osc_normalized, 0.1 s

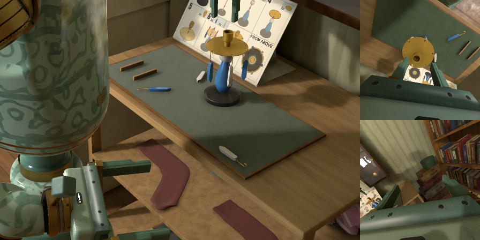R 360 -391 1085, 87 49 -7, 46 -85 -25, 110. L 342 481 1003, 7 -5 -100, -92 39 -9, 55. Base. Camera 513 -1008 1656, -15 81 -56, 98 21 4

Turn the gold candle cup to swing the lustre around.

[0.000, 0.000, 0.000, 0.000, 0.000, 0.000, -1.00, 0.029, -0.004, -0.034, 0.021, 0.032, -0.040, 0.00, 0.000, 0.000, 0.000]
